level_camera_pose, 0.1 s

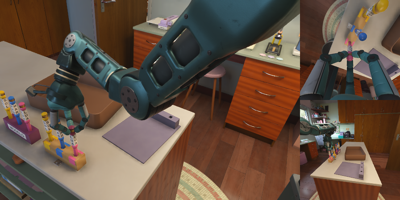R -207 448 493, 1 100 0, 55 -1 84, 14, tips 0 -15 152, 13 7 153, -14 8 152. Base. Camera 614, 3 56 83, 100 -6 0
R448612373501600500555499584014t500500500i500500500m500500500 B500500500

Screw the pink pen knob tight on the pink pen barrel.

R448612373500600500587500549000t500509495i488493493m512493493
